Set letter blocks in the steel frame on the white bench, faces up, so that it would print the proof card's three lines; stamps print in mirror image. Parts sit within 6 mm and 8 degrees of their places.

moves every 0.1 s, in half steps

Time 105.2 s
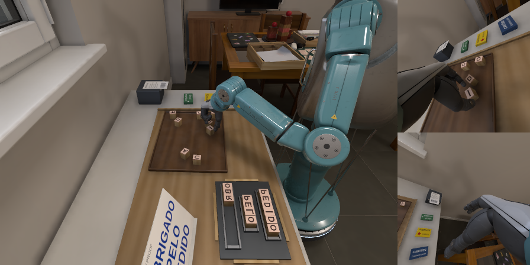C539 R528526481500600500415500553096t515488623i521606624m504606625e598493521 L509624411500600500560500420022t515479624i515427625m506457574e575590344

L500524500t500496500i500505500
L500516500t500496500i500505500
L500508500t500496500i500505500
Lt500496500i500505500
Lt500496500i500505500
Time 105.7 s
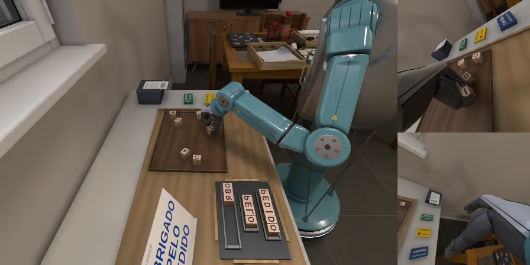C539 R528526481500600500415500553096t515488623i521606624m504606625e598493521 L509628411500600500560500420013t515473624i515434626m506457574e576591345

Lt500501500i500501500
Lt500497499i500504499
L500494500t500492498i501508497m500500497
L498484499t501490497i501509497
L500462494499496502500t501490498i501509498m500500497
L502446484499488502500m500500497
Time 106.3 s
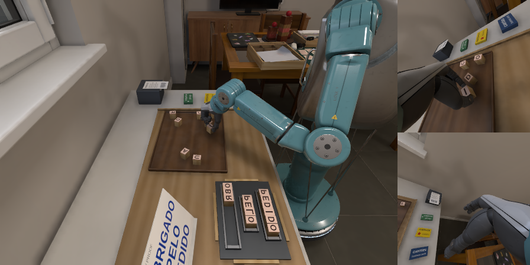C539 R528526481500600500415500553096t515488623i521606624m504606625e598493521 L509624410500600500561500421011t515472624i515436625m506457571e575590344

L506446457500478500500m500500497e519492484
L508456426501472498500m500500497e543490478
L512474399500468500500e568490475
L516490384500466500500i501509497m500500497e582488478
L516498377498466499500e583490485
